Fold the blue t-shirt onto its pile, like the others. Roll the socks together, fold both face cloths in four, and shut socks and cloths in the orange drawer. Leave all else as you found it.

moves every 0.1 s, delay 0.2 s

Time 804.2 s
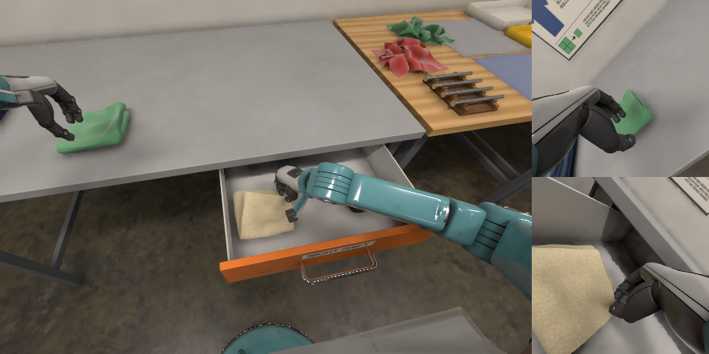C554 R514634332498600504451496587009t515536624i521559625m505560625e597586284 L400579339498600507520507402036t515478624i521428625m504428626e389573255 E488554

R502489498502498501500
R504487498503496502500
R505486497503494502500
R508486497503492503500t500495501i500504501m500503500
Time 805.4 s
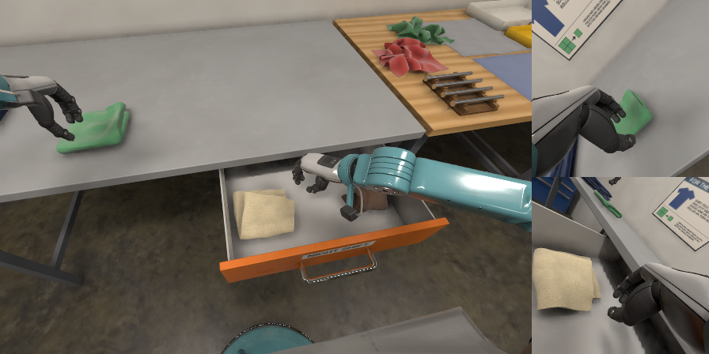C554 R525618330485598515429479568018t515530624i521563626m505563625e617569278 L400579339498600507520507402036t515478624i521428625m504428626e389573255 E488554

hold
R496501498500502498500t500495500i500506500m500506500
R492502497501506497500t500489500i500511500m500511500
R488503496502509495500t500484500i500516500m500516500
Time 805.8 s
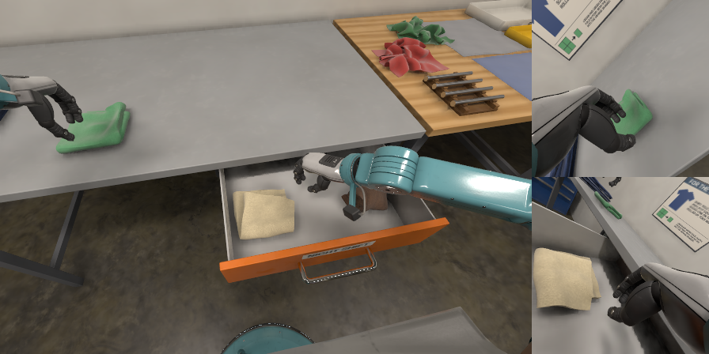C554 R525618330487598515430480568021t515529624i521565626m505565625e616570279 L400579339498600507520507402036t515478624i521428625m504428626e389573255 E488554

R486504495503511493500
R486505495503512492500e473523508
R488506496503513492500e471522508
R489507497503513492500
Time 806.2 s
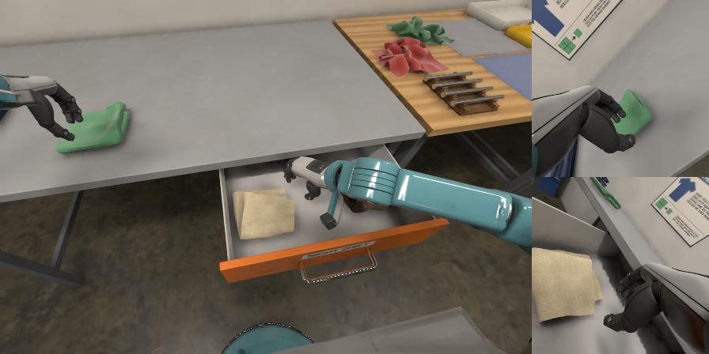C554 R520620328498598519439484578051t515514624i521580626m505580625e607579281 L400579339498600507520507402036t515478624i521428625m504428626e389573255 E488554

R490509497503512492500
R492509499503512492500
R494509499502512492500
R495511501502511491500
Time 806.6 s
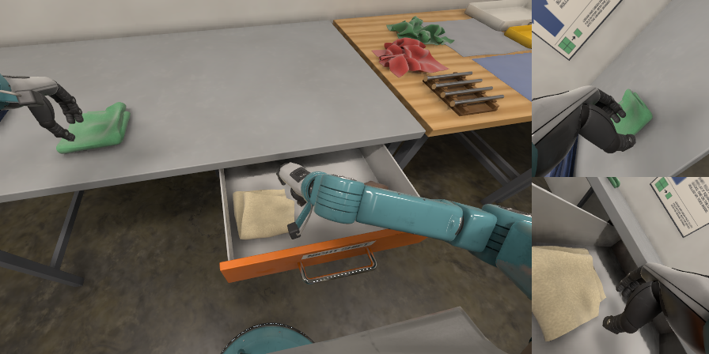C554 R517623327513597522453486587053t515513624i521580626m505580625e594588283 L400579339498600507520507402036t515478624i521428625m504428626e389573255 E488554

R495513503501509490500
R495514504501509490500
R496514504501509491500
R497512502501506493500
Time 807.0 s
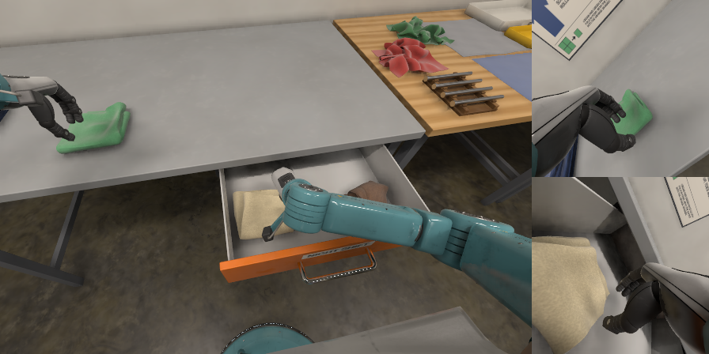C554 R515628328529593521465490593053t515513624i521580626m505580625e582593284 L400579339498600507520507402036t515478624i521428625m504428626e389573255 E488554

R499510501500503496500
R500509500
R500509500
R500508500
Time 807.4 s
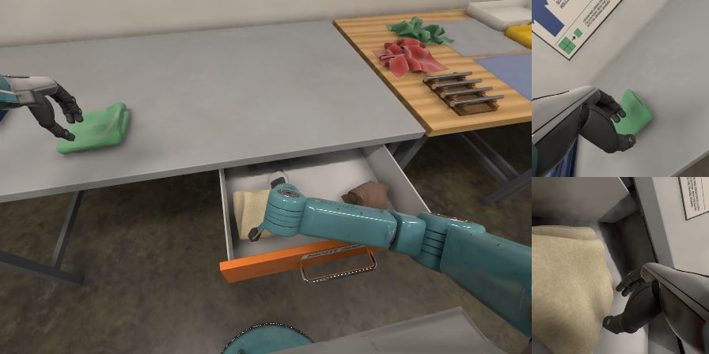C554 R515633329537591519470492595053t515513624i521580626m505580625e577595284 L400579339498600507520507402036t515478624i521428625m504428626e389573255 E488554

R500507500
R500505500
R500504499
hold
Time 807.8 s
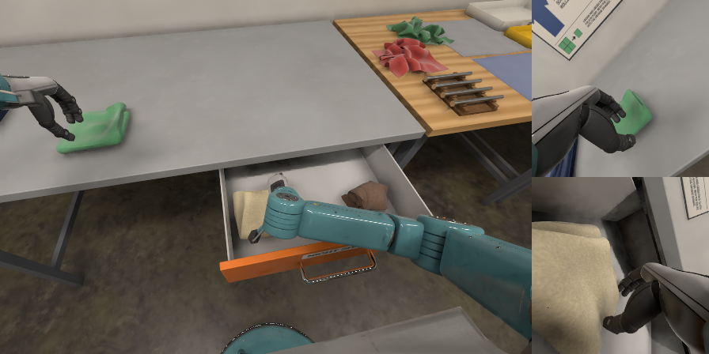C554 R515635329536591519470492595053t514513624i521580626m505580625e577596283 L400579339498600507520507402036t515478624i521428625m504428626e389573255 E488554

Rt502501501
Rt503500501
hold
Rt503503500i500497500m500497500
Rt502509500i500492500m500491500
Rt502512500i500488500m500488500
Rt502512500i500487500m500488500
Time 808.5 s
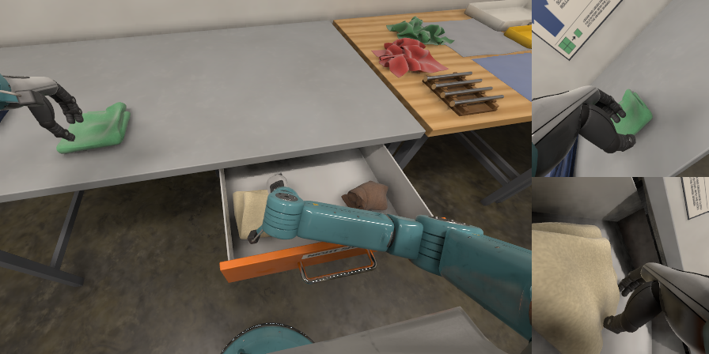C554 R515635329536591519470492595050t513514625i521579626m505579625e577596283 L400579339498600507520507402036t515478624i521428625m504428626e389573255 E488554

Rt502511500i500487500m500488500
R502504500501500500500t502510500i500493500m500494500
Rt502504500i500494500m500496500
R501504499501500500500t501504500
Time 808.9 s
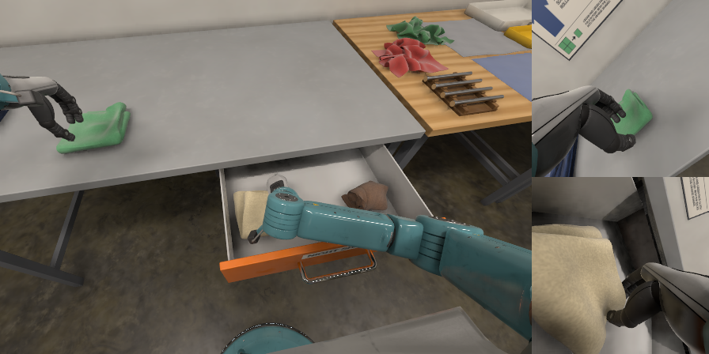C554 R515635329536591520470491595022t514527625i521565626m505563626e577596283 L400579339498600507520507402036t515478624i521428625m504428626e389573255 E488554

Rt502512496i500489497m500494498
R501504499501500500500t504524491i499482493m500490496
R502503499501500500500t503519493i499485494m500492497
R502503499502500501500t502509497i500492497m500497499
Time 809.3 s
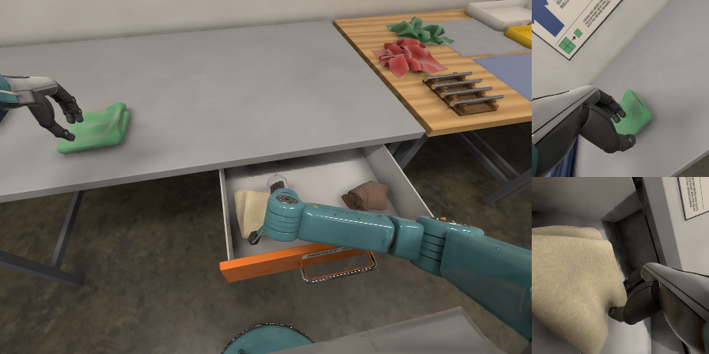C554 R515635329536591521470489595012t514533624i521560626m505560625e577596283 L400579339498600507520507402036t515478624i521428625m504428626e389573255 E488554

R501502500502500501500t501504499i501495499m500499500e503499501
R501502500502500501500t501501500i501497499m500500501
R501502499503500501500t501500500i500497499
R501503499504500501500t501499501i500498500
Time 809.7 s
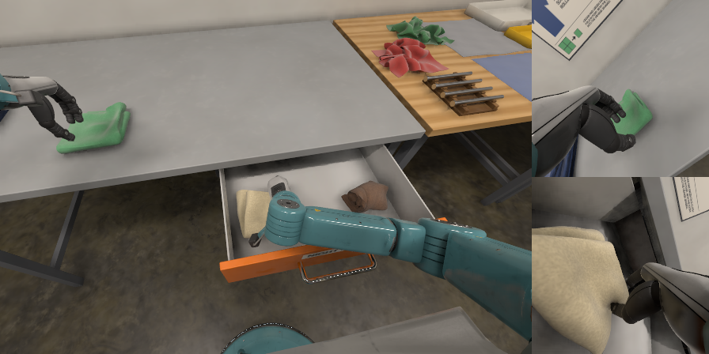C554 R515635329535591524470486594003t515538622i521557625m504556624e578596283 L400579339498600507520507402036t515478624i521428625m504428626e389573255 E488554

R500503499504500501500t501498501
Ri500499500
Rt501498501
hold
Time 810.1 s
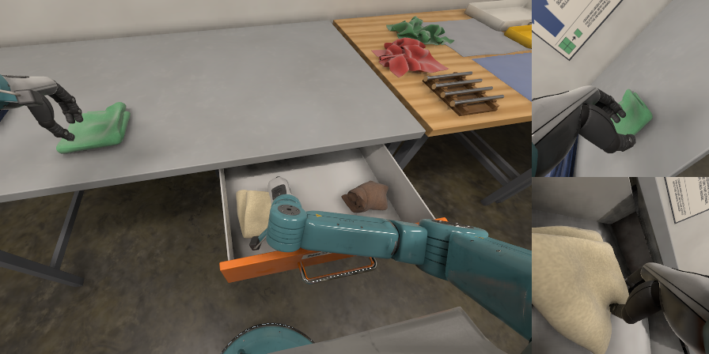C554 R515635329533590529471480594005t514537623i521557625m504556625e579596282 L400579339498600507520507402036t515478624i521428625m504428626e389573255 E488554

Rt501498501i500499500
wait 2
R501502499500500500500
hold
R501500500501500500500t501498501
R501498500
R501496499501500500500
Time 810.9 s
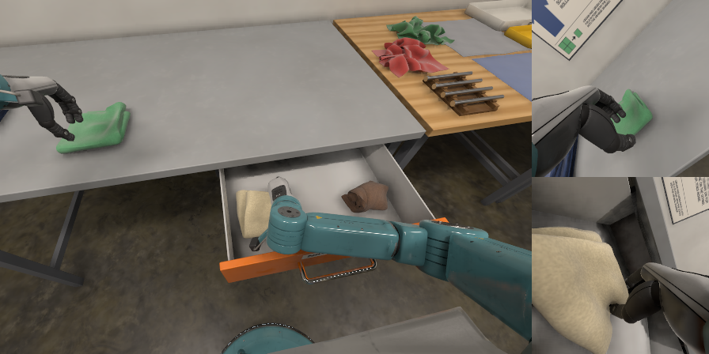C554 R515635329533590530471480594006t514536623i521557625m504556625e579596282 L400579339498600507520507402036t515478624i521428625m504428626e389573255 E488554

R501494499
R501492500500498502500
R502490500499495504500
R503488498499493505500
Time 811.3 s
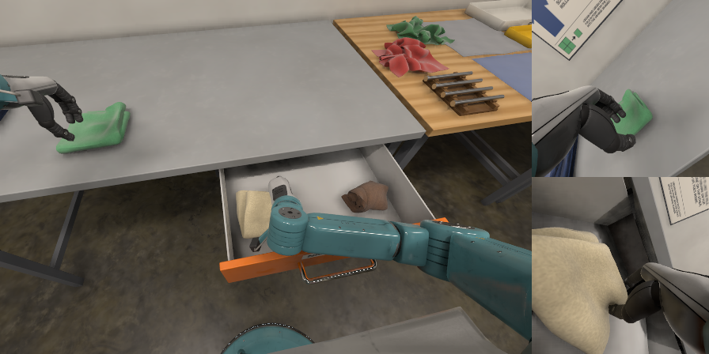C554 R515634328533589531471478593008t515534624i521557625m504556625e579596281 L400579339498600507520507402036t515478624i521428625m504428626e389573255 E488554

R504487498498492506500
R505487499497491507500
R506488501496489507500
R507490501495488506500e528480503
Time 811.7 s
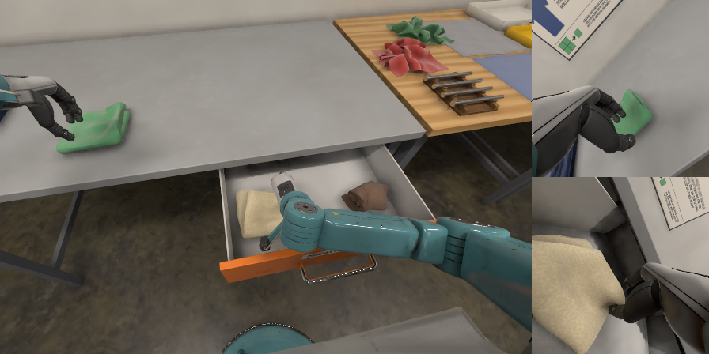C554 R516629328524592532464478591008t515534624i521557625m504556625e586593282 L400579339498600507520507402036t515478624i521428625m504428626e389573255 E488554

R507490502495488506500e529478503
R508490502495488507500
R509491502495488507500
R510491503495488507500
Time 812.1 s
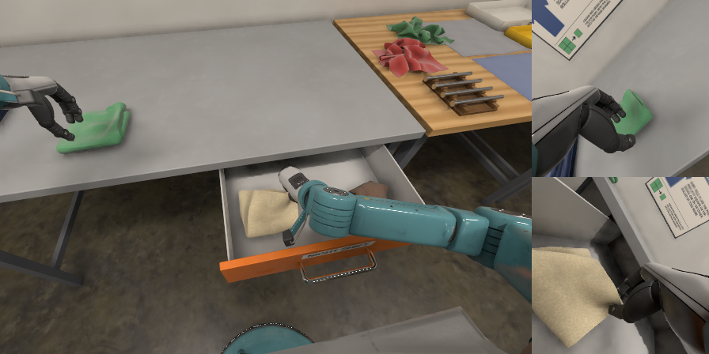C554 R518624328508596528450480584008t515534624i521557625m504556625e601584282 L400579339498600507520507402036t515478624i521428625m504428626e389573255 E488554

R511492503495487507500
R512492503494487507500
R512493504495488506500
R510494504496491505500
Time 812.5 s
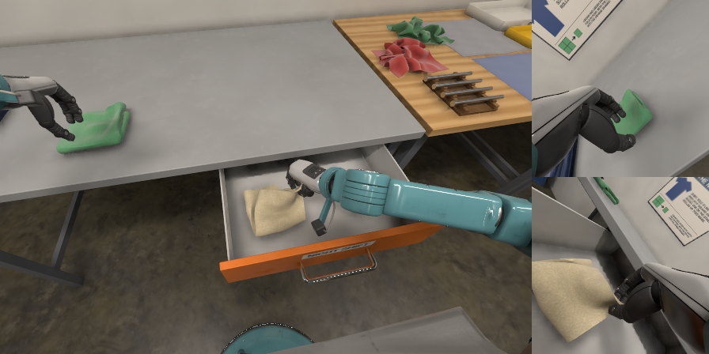C554 R521621329496597522438480576008t515534624i521557625m504556625e610576281 L400579339498600507520507402036t515478624i521428625m504428626e389573255 E488554

R508497502497494504500
R504499501498497502500t500499500i500504500m500504500
Ri500505500m500505500
hold
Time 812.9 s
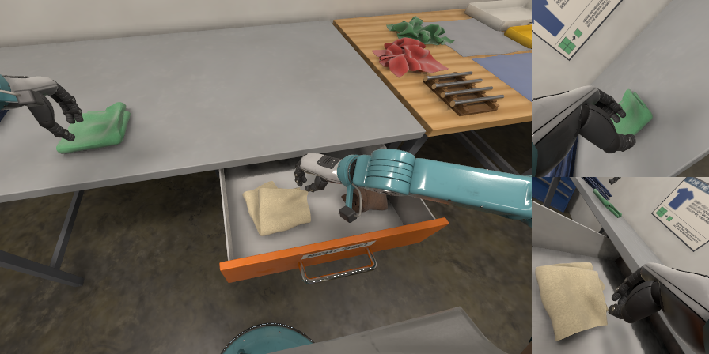C554 R526618330485598514430479568007t515534624i521556625m504556625e617566280 L400579339498600507520507402036t515478624i521428625m504428626e389573255 E488554

hold
R501500502499503500500t500497500i500503500m500503500
R501500504498507500500t500492500i500508500m500508500
R501500505498511499500t500487500i500513500m500513500
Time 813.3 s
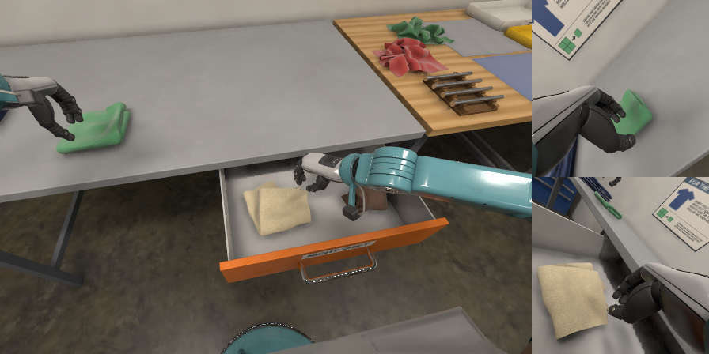C554 R525618330485598514429480568013t515533624i521561625m504561625e617566280 L400579339498600507520507402036t515478624i521428625m504428626e389573255 E488554

R501501506497513499500t500487500i500513501m500512501
R501501506496514499500
R502502506496515498500i500503500m500503500
R502502506497515498500
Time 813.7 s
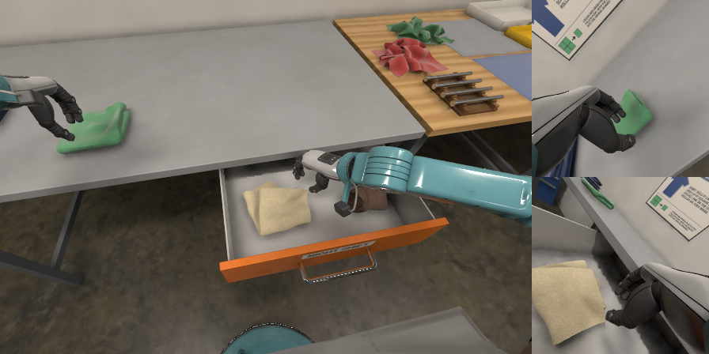C554 R526618333488599512442483579040t515520625i521575626m504574625e614570281 L400579339498600507520507402036t515478624i521428625m504428626e389573255 E488554

R502502507497515498500
R502503509496515499500m499503500
R503504510496516499500m498506500e488507508
R504505511495516498500m498509501
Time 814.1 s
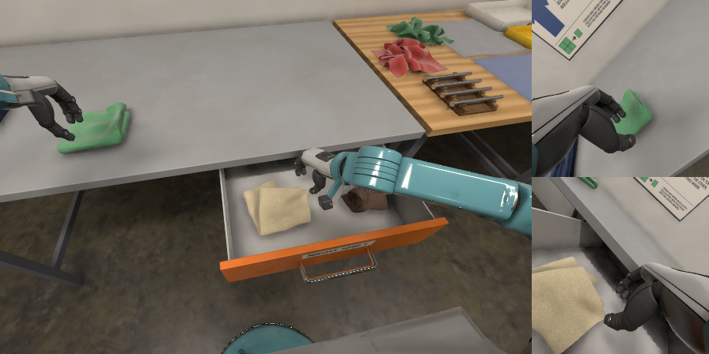C554 R526619334492599510457488589042t515518624i521576625m506572625e610574283 L400579339498600507520507402036t515478624i521428625m504428626e389573255 E488554

R504506512495516498500m498511501
R505506514494516498500m497513501
R505507514494517498500m497515500
R502503512495516498500m497516500
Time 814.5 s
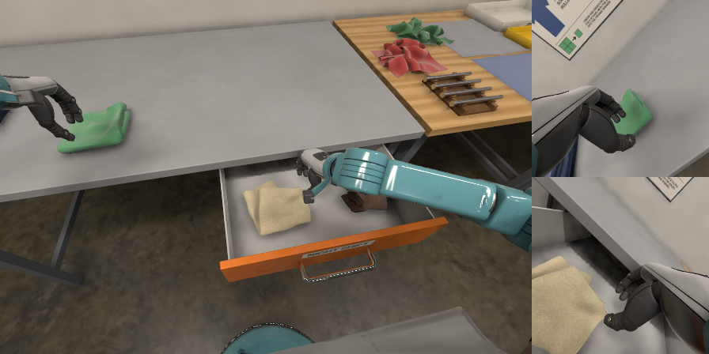C554 R527621335495600507479493597040t515517624i521576625m506569625e604579286 L400579339498600507520507402036t515478624i521428625m504428626e389573255 E488554

R502502512495516498500m497516500
R502502512495516499500m497515500
R503502512495515499500m498514500
R503503511495513499500
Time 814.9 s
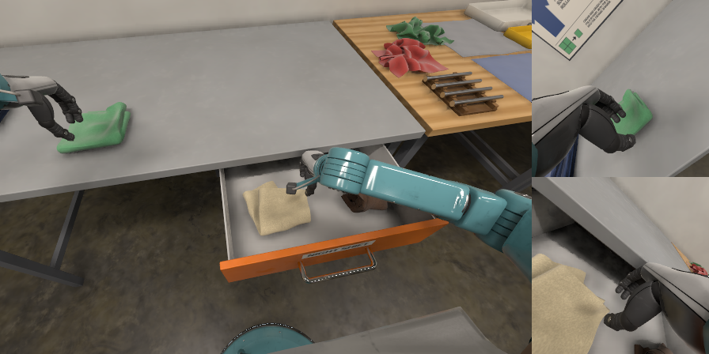C554 R527624335498600501501499600043t515517624i521576625m503575625e597583287 L400579339498600507520507402036t515478624i521428625m504428626e389573255 E488554

R502504510496510499500
R501508508m500506500
R501512507m501503500
R500514505497500500500i500501500m501500500
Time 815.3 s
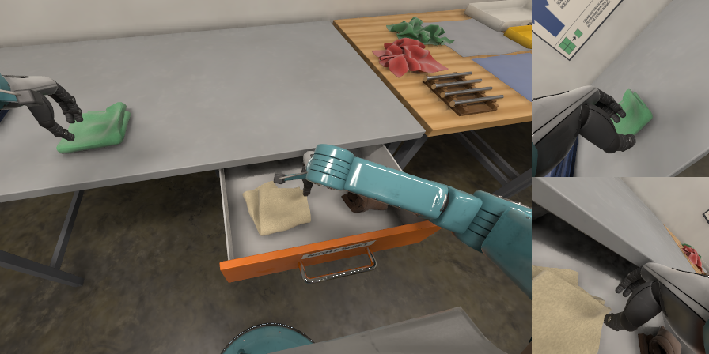C554 R528626337499600498517502598047t515517624i521576625m502583625e593585288 L400579339498600507520507402036t515478624i521428625m504428626e389573255 E488554

R500514504m502493500e499500501
R500512503m502491500
R500510502
R500509499
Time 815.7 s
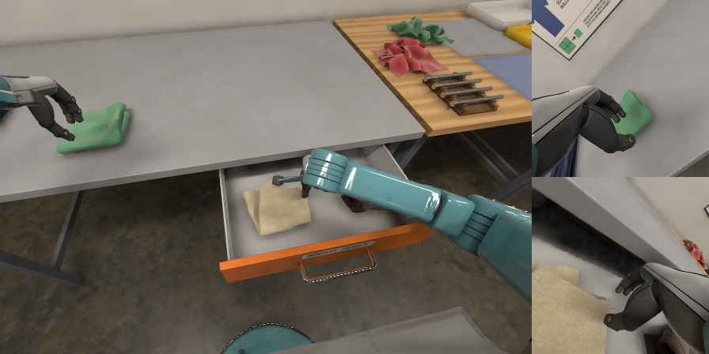C554 R528632338499600497519503598047t515517624i521576625m503582625e592586287 L400579339498600507520507402036t515478624i521428625m504428626e389573255 E488554

R500508499
R500505500m500499500
R500503500
R500502500
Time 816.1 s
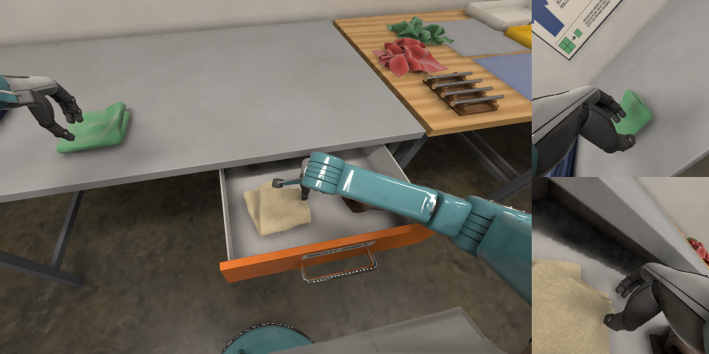C554 R528635338499600495519505598045t515517624i521576625m504577625e592587286 L400579339498600507520507402036t515478624i521428625m504428626e389573255 E488554

hold
hold
R502501500500506500500
R504501499501512500500
R504501498501515500500
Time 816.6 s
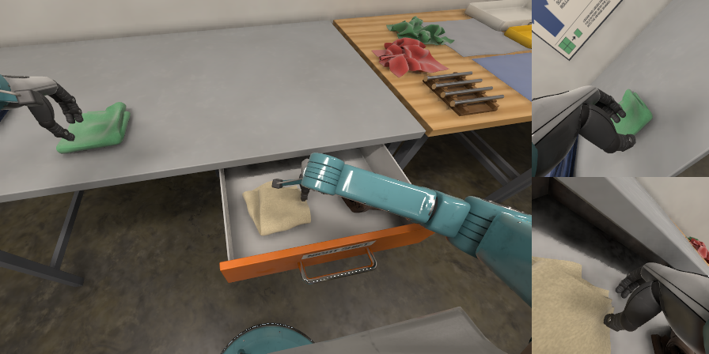C554 R528636338499600495520505598045t515517624i521576625m504576625e591587286 L400579339498600507520507402036t515478624i521428625m504428626e389573255 E488554

R503501498500515500500t501501500
R502502499500510499500
hold
hold
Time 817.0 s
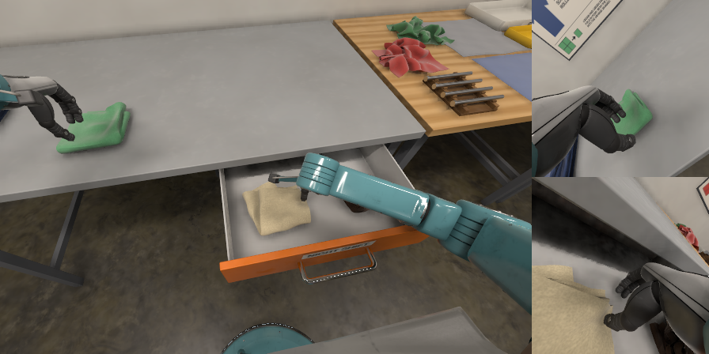C554 R529636337498600496539505592044t515517624i521576625m504576625e588590286 L400579339498600507520507402036t515478624i521428625m504428626e389573255 E488554

hold
R500501500499500501500t501503500i500497500m500497500
Rt500505500i500495500m500495500
R500501499499500500500t500505500i500495500m500495500
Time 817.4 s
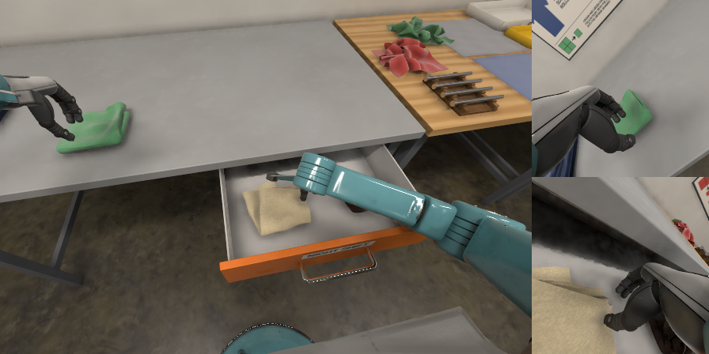C554 R530636337498600495540505591044t515517624i521576625m504576625e587590286 L400579339498600507520507402036t515478624i521428625m504428626e389573255 E488554

R500501499499500500500t500505500i500495500m500495500
Rt500504500i500495500m500495500
R500501499t500504500i500495500m500495500
R499500498499500500500t500505500i500495500m500495500
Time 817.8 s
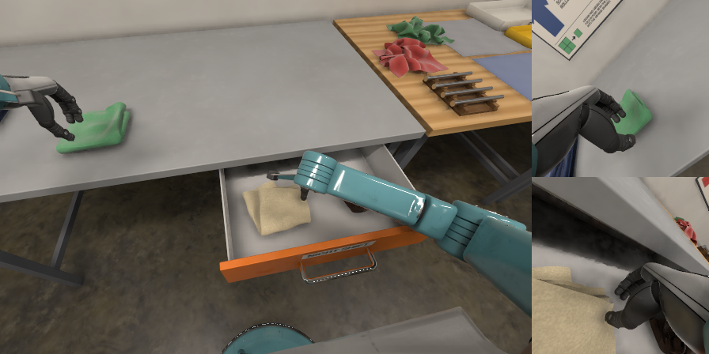C554 R529636337497600494540507591033t515522625i521570625m504570625e587590286 L400579339498600507520507402036t515478624i521428625m504428626e389573255 E488554

Rt500505500i500495500m500495500
R500500499499500501500t500505500i500495500m500495500
R500501499t500505500i500495500m500495500
Rt500505500i500495500m500495500
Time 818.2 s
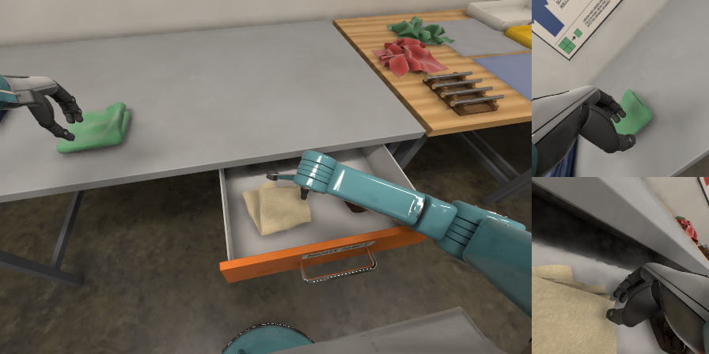C554 R529636336497600492540508591020t515528625i521563625m504563625e587590286 L400579339498600507520507402036t515478624i521428625m504428626e389573255 E488554

R499500499t500506500i500495500m500495500
R499500499t500506500i500494500m500495500
R499501498501500499500t500506500i500494500m500495500
Rt500507500i500493500m500495500
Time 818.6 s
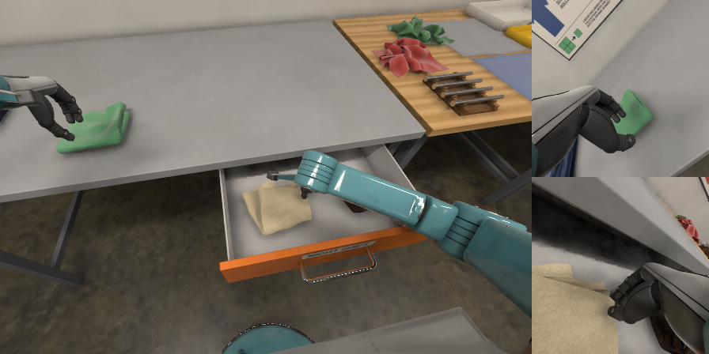C554 R529636336496600492540509591009t515533625i521557626m504556625e587590286 L400579339498600507520507402036t515478624i521428625m504428626e389573255 E488554

Rt500507499i500493499m500495500
R500501499501500500500t500508499i500492498m500495500
Rt500508499m500495499
Rm500496500
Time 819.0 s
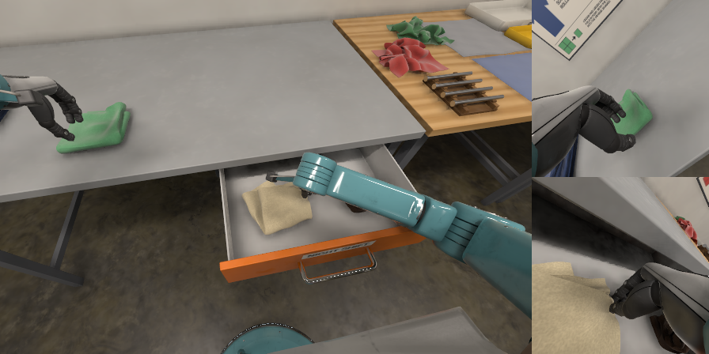C554 R529636335497600493540507591000t514539625i522551626m504550626e587590285 L400579339498600507520507402036t515478624i521428625m504428626e389573255 E488554

Rt502517494i498489496m500495497
Rt504530485i497481490m501490494
Rt507540477i496474485m501487492
Rt507537478
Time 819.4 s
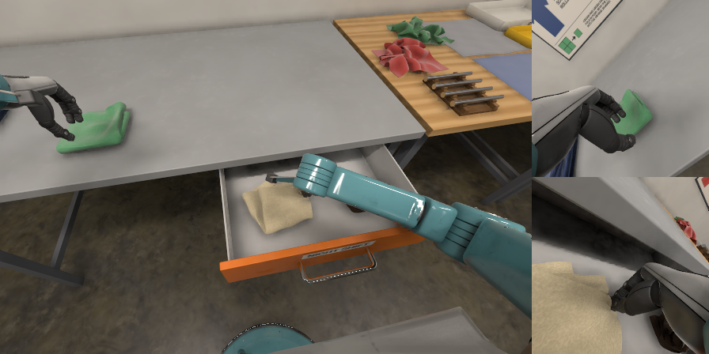C554 R529636335497600494540507591000t513544624i521548625m504547625e587590285 L400579339498600507520507402036t515478624i521428625m504428626e389573255 E488554

hold
Rm501487492
hold
R499500500
R498497499501499499500
R498494498502498499500
R497491498503497499500e502496504
